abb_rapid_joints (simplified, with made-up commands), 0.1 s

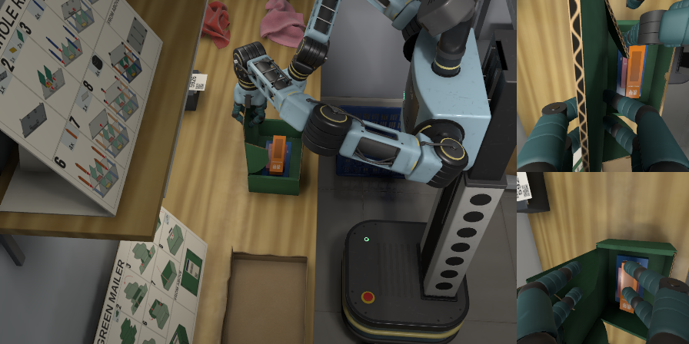R joints 118 38 -115 122 -101 70 87, 472 -109 967, 43 -1 -90, -90 3 -43, 49, tips 19 -33 131, 19 33 131, -19 33 131, -19 -35 131. L joints 109 4 -105 63 111 -85 54, 538 -10 1004, 5 0 -100, -100 3 -5, 0, tips 19 5 131, 19 -8 130, -19 -8 131, -19 5 130. Torso joints 660. Base. Camera 372 1148 2235, 8 -62 -78, -100 -9 -3
T_ROB_R: MoveAbsJ [118.2,38.1,-115.0,121.8,-101.1,69.6,86.8], v10, fine, tool0;
T_ROB_R: g_MoveTo 49.2;
T_ROB_R: Set_thumb [18.6,-32.6,131.2];
T_ROB_R: Set_index [18.6,32.8,131.3];
T_ROB_R: Set_middle [-18.6,32.8,130.9];
T_ROB_R: Set_ring [-18.6,-34.6,131.2];
T_ROB_L: MoveAbsJ [109.0,4.0,-105.3,63.0,110.8,-85.1,54.0], v10, fine, tool0;
T_ROB_L: g_MoveTo 0.0;
T_ROB_L: Set_thumb [18.6,5.1,130.6];
T_ROB_L: Set_index [18.6,-7.6,130.4];
T_ROB_L: Set_middle [-18.6,-7.6,130.5];
T_ROB_L: Set_ring [-18.6,5.2,129.9];
Set_torso [659.9];
Set_base [0.0,0.0,0.0];

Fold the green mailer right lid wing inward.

T_ROB_R: MoveAbsJ [122.1,42.7,-111.2,121.4,-90.2,74.5,78.7], v200, fine, tool0;
T_ROB_R: g_MoveTo 49.7;
T_ROB_R: Set_thumb [18.6,-32.8,131.3];
T_ROB_R: Set_index [18.6,33.6,131.1];
T_ROB_R: Set_middle [-18.6,32.6,130.6];
T_ROB_R: Set_ring [-18.6,-37.7,131.3];
T_ROB_L: MoveAbsJ [109.0,3.8,-105.2,62.7,110.9,-85.4,54.1], v20, fine, tool0;
T_ROB_L: Set_thumb [18.6,-13.3,120.0];
T_ROB_L: Set_index [18.6,18.9,113.7];
T_ROB_L: Set_middle [-18.6,19.1,113.6];
T_ROB_L: Set_ring [-18.6,-16.9,115.9];
